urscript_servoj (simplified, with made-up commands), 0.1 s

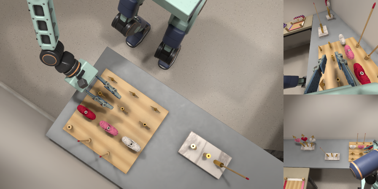R joints 44 58 35 110 31 41 44, 470 99 900, 3 79 -62, 100 -2 1, 36. Torso joints 410. Base. Camera 516 261 2158, -10 -6 -99, -57 82 0
servoj([0.7745, 1.0068, 0.6137, 1.9169, 0.5495, 0.7079, 0.7684])
rq_move(188)
set_torso([0.410])
set_base([0.000, 0.000, 0.0000])

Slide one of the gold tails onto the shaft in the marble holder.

servoj([0.8096, 1.0568, 0.5552, 1.8187, 0.4967, 0.8321, 0.7409])
set_base([0.000, 0.000, 0.0003])
